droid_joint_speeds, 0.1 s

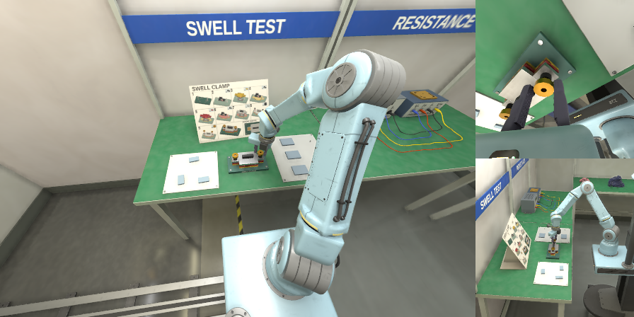R joints 27 31 33 116 -38 47 -137, 502 -17 79, 0 0 -100, -53 -84 0, 35. Torso joints 458. Base. Head -8 50. Camera 17 174 635, 64 -9 -76, -13 -99 0

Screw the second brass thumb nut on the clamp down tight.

[0.00, 0.01, 0.00, -0.01, 0.00, 0.00, -0.01, 0.73, 0.000, 0.000, 0.000, 0.00, 0.00, 0.00]
